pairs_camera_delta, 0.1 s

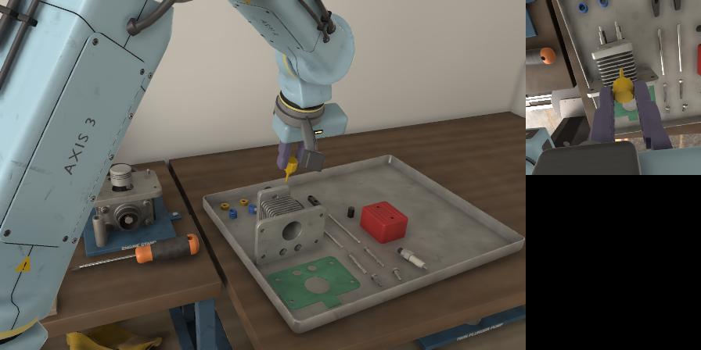R 36 -23 748, -15 70 69, 91 -17 37, 20. Base. Camera 507, 3 -88 -48

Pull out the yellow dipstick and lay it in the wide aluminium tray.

position x=+61 y=+13 z=+6 rotation rx=+3.9 ry=-1.1 rz=+1.1 grip=-3 | base forward=+0 left=+0 turn_left=+0.0
